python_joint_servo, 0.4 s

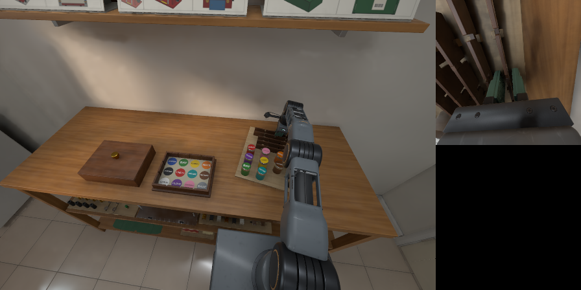R joints 9 75 30 5 69 -89, 722 -84 916, 12 6 -99, 97 -20 11, 17. Torso joints 543. Base. Camera 18 176 1569, 66 8 -75, 13 -99 0
arm.servo_j([0.149, 1.309, 0.522, 0.087, 1.197, -1.546])
arm.gripper.move(0.017)
torso.move(0.543)
base.move(0.000, 0.000, 0.000)

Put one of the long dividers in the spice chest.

arm.servo_j([0.149, 1.293, 0.551, 0.087, 1.184, -1.539])
arm.gripper.move(0.000)
